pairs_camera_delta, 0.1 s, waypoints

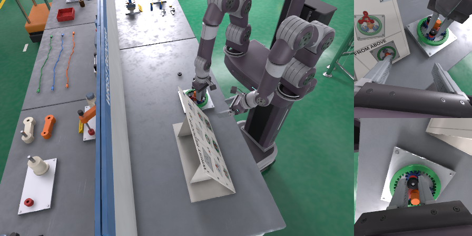R 129 -117 1262, 4 63 77, -71 56 -42, 26. L 229 -47 1136, -58 19 80, 50 -69 53, 90. Base. Camera 974, -4 -63 -77

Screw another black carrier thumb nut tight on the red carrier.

R: position x=+0 y=+0 z=+0 rotation rx=+0.4 ry=+15.8 rz=+19.4 grip=-10 | L: position x=+0 y=+0 z=+0 rotation rx=-0.1 ry=+0.0 rz=+0.0 | base forward=+0 left=+0 turn_left=+0.0
